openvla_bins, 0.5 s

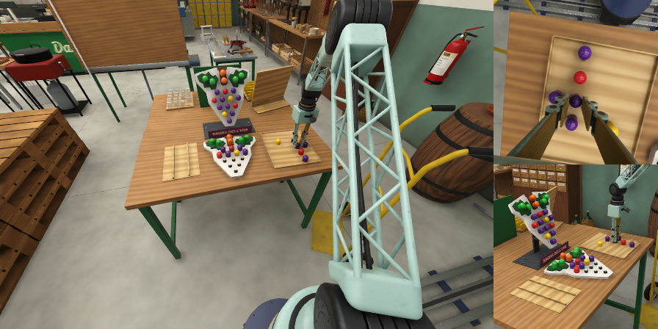R 324 -139 1177, 0 71 70, -97 16 -17, 33. Camera 1591, 0 -71 -70

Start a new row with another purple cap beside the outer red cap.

109 104 96 128 128 128 0
